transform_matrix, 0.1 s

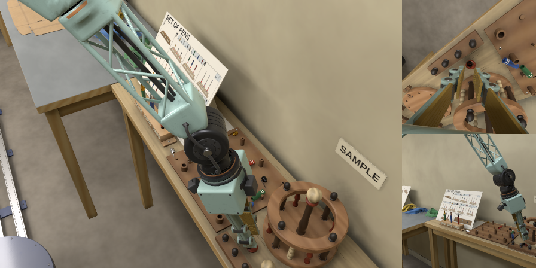R 778 -560 64, 24 -24 -94, 71 71 0, 24. Camera 453 -895 869, 35 61 -71, 87 -49 0
matrix: -0.665 0.707 0.241 0.778 0.664 0.708 -0.242 -0.560 -0.341 -0.001 -0.940 0.064; gripper: 0.024

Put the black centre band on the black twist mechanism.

matrix: -0.665 0.707 0.241 0.780 0.664 0.707 -0.243 -0.562 -0.342 -0.001 -0.940 0.049
